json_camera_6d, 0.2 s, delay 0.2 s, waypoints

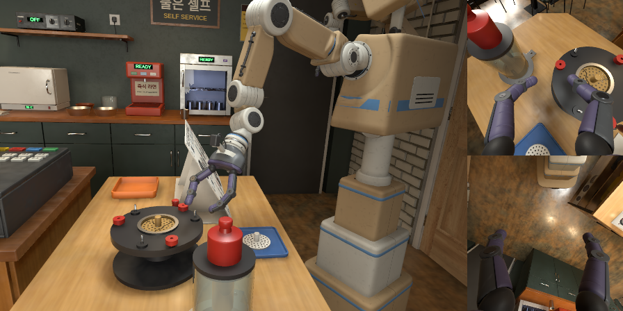R 446 -390 1463, -4 96 27, -81 13 -57, 126, tips 0 -74 146, 0 74 147. L -62 109 684, -40 82 -40, -84 -17 51, 50, tips 0 46 146, 0 -21 146. Base. Camera 480, 4 -96 -27
{"right": {"position": [0.446, -0.390, 1.463], "rotation": [0.588, 0.243, -0.772, -0.808, 0.130, -0.574], "gripper": 0.126, "thumb": [0.000, -0.074, 0.146], "index": [0.000, 0.074, 0.147]}, "left": {"position": [-0.062, 0.109, 0.684], "rotation": [-0.350, -0.542, -0.764, -0.845, -0.169, 0.507], "gripper": 0.050, "thumb": [0.000, 0.046, 0.146], "index": [0.000, -0.021, 0.146]}, "base": [0.000, 0.000, 0.000]}

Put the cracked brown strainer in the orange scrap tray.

{"right": {"position": [0.446, -0.390, 1.463], "rotation": [0.588, 0.244, -0.772, -0.808, 0.129, -0.575], "gripper": 0.126, "thumb": [0.000, -0.074, 0.146], "index": [0.000, 0.074, 0.147]}, "left": {"position": [-0.118, 0.092, 0.719], "rotation": [-0.608, -0.373, -0.701, -0.672, -0.227, 0.705], "gripper": 0.033, "thumb": [0.000, 0.026, 0.146], "index": [0.000, -0.022, 0.147]}, "base": [0.000, 0.000, 0.000]}
